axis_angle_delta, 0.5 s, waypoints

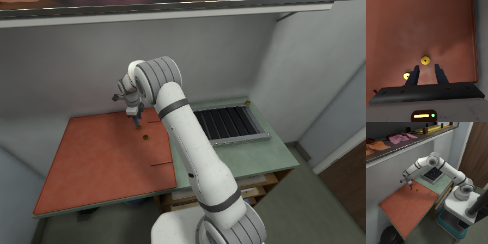R 646 257 883, 0 -1 -100, 97 -26 0, 39. Base. Camera 2 135 1519, 67 -13 -73, -19 -98 0

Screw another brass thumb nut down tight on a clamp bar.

position: -0.2 0.9 -4.5
base: 0.0 0.0 0.0
